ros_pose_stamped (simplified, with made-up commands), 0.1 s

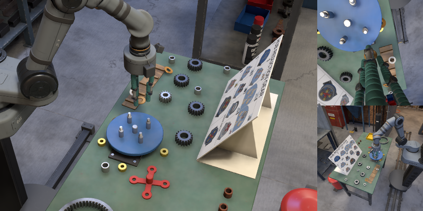R 455 233 102, 1 1 -100, -94 -34 -1, 36. Base. Camera 863 -792 1135, -23 68 -70, 94 35 3
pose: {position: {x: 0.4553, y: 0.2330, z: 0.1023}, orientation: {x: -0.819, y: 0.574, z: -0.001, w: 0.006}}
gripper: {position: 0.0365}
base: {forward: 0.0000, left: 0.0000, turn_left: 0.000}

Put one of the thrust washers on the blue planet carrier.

pose: {position: {x: 0.4444, y: 0.1892, z: 0.1083}, orientation: {x: -0.818, y: 0.575, z: 0.001, w: 0.000}}
gripper: {position: 0.0321}
